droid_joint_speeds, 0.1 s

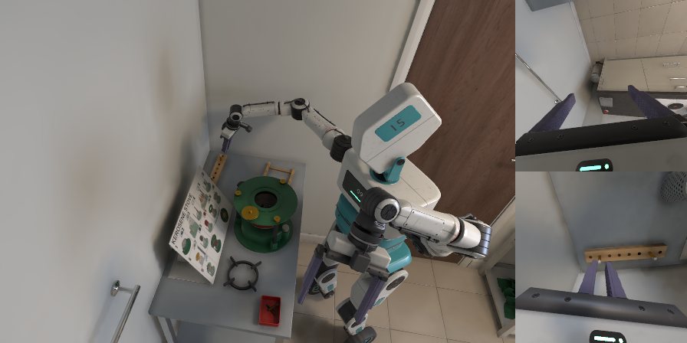R joints 94 91 -105 64 88 -67 27, 360 -754 131, 16 -19 -97, 79 62 0, 20. L joints 156 26 -131 60 -67 94 -108, 551 341 618, 49 28 -83, -76 60 -24, 128. Torso joints 390. Base. Camera 878 569 1398, -33 -62 -71, -90 44 4

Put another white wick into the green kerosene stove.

[-0.33, -0.26, -0.20, -0.41, 0.39, 0.43, -0.14, 0.85, 0.00, 0.00, 0.00, 0.00, 0.00, 0.00, 0.00, 0.00, 0.000, 0.000, 0.000, 0.00]
